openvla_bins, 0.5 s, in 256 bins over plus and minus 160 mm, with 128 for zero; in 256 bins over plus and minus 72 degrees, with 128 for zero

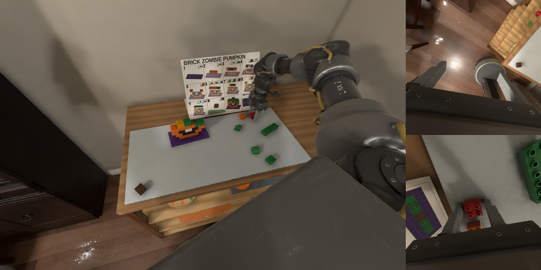R 278 -111 862, 0 64 77, 26 74 -62, 48. L -573 73 250, 0 64 77, 87 -38 32, 110. Base. Head -30 50. Camera 614, 0 -64 -77

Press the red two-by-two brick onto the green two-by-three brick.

128 128 128 128 128 128 18 128 128 128 128 128 128 255 128 128 128 128 128
